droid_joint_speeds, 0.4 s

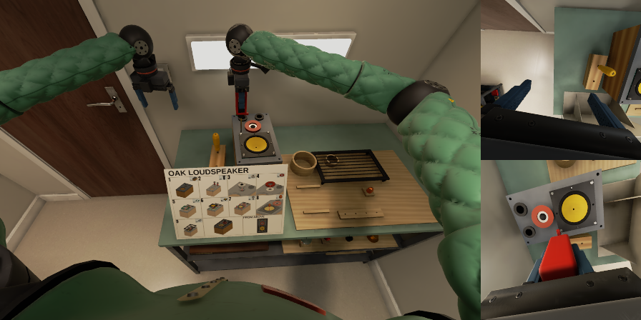R joints 81 18 -79 94 81 -99 -28, 770 95 353, 1 -1 -100, -98 -22 -1, 42. L joints 72 65 -68 113 85 -98 46, 705 392 355, 0 0 -100, 0 -100 0, 110. Torso joints 827. Base. Camera 142 15 780, 62 8 -78, 13 -99 0

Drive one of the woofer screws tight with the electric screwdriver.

[-0.02, 0.00, -0.01, 0.01, -0.02, 0.02, 0.00, 0.71, 0.00, 0.00, 0.00, 0.00, 0.00, 0.00, 0.00, 0.00, 0.000, 0.000, 0.000, 0.000]
